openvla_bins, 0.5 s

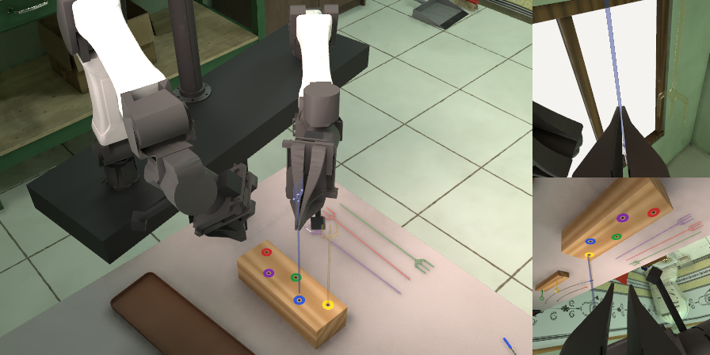R -41 84 951, 69 45 56, 6 -81 58, 15. L 47 65 893, -25 50 -83, 97 12 -22, 2. Camera 874, -3 -74 -67

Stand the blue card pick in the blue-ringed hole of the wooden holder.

128 128 128 128 128 128 49 128 134 133 135 128 128 0
